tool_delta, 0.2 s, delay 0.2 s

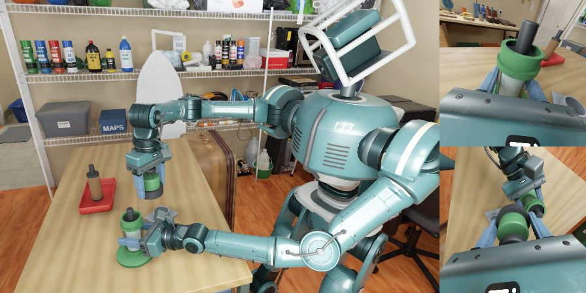R -180 423 634, 0 100 0, -53 0 -85, 65. L -245 556 596, -94 19 27, 28 0 96, 55. Base. Camera 628, 1 42 91, 100 -2 0

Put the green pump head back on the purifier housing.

R478563520500499475490 L495498501500498500490 B500500500
